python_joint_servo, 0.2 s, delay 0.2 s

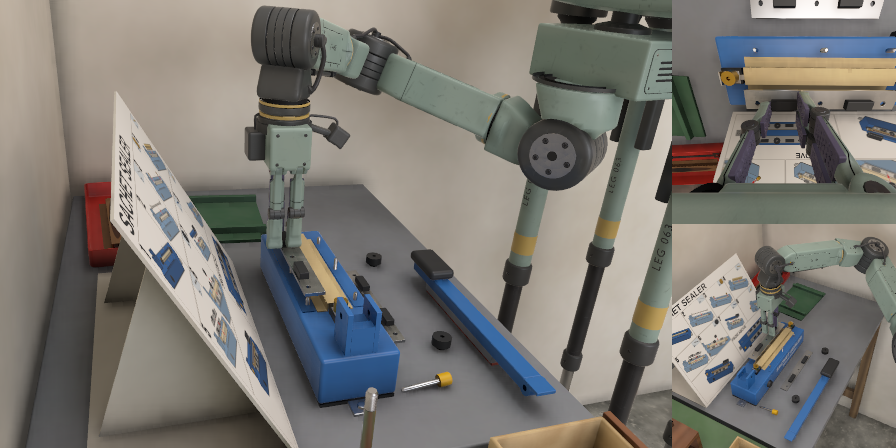R joints 64 102 -75 109 -74 100 -121, 671 -60 866, 0 0 -100, 19 98 0, 31. Torso joints 540. Base. Camera 986 619 1201, -47 -79 -40, -87 48 7
arm.servo_j([1.115, 1.777, -1.310, 1.902, -1.283, 1.746, -2.107])
arm.gripper.move(0.031)
torso.move(0.540)
base.move(0.000, 0.000, 0.000)

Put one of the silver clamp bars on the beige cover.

arm.servo_j([1.117, 1.760, -1.337, 1.923, -1.312, 1.726, -2.099])
arm.gripper.move(0.021)
